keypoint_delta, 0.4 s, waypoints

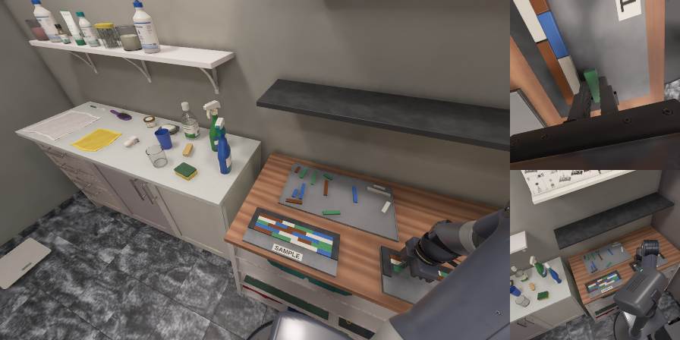R 492 675 233, -1 100 0, -38 0 -93, 15. Base. Camera 1535, 0 68 73, 100 0 0

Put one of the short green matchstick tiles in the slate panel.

R497513502496500486506501514 B500500500
